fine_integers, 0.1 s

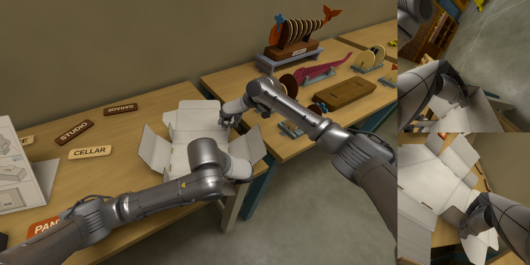R 721 -130 41, 14 0 -99, 4 100 1, 0, tips 19 44 122, 20 58 123, 7 47 73, -11 44 65. L 461 -125 43, 25 0 -97, -3 100 -1, 0, tips 18 -42 122, 20 -56 122, 7 -50 74, -11 -45 63. Base. Head 0 47. Camera 136 -2 635, 68 0 -73, -1 -100 0
72124,-12996,4107,539,30026,53,0,1866,4431,12179,1988,5757,12334,728,4742,7298,-1101,4422,6456,46118,-12528,4261,-499,28838,-116,0,1831,-4205,12162,2019,-5573,12232,687,-5028,7375,-1096,-4460,6254,0,0,0,-59,8182

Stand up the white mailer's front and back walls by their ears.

72125,-13005,4109,523,30032,30,0,2138,6978,10720,2532,3294,10477,727,4742,7084,-1101,4522,6156,46140,-12497,4262,-532,28840,-100,0,2108,-6873,10785,2470,-3313,10558,687,-5028,7075,-1096,-4537,6051,13,-5,0,-35,8189
